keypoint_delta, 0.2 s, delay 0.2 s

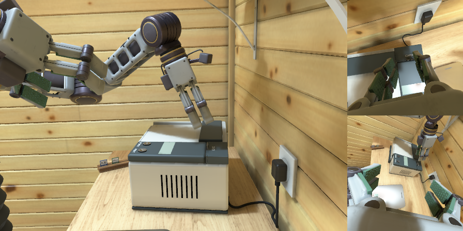R -167 70 479, 42 61 67, 90 -22 -37, 112. L 59 186 705, 38 92 -11, -3 -11 -99, 48. Camera 414, -1 25 97, 100 4 0

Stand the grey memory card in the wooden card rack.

R500500500500500500500500500 L513496475484512515499498514
